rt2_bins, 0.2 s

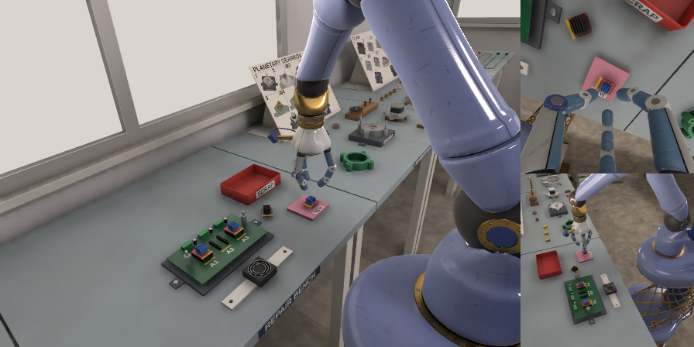R 458 -164 83, 0 0 -100, -4 -100 0, 33, tips 0 -24 147, 21 12 146, -21 13 146. Base. Camera 52 446 515, 60 -64 -49, -75 -66 -7

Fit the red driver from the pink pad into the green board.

0 127 127 127 129 128 124 196 128 128 128 128 128 128 128 128 128 128 128 128
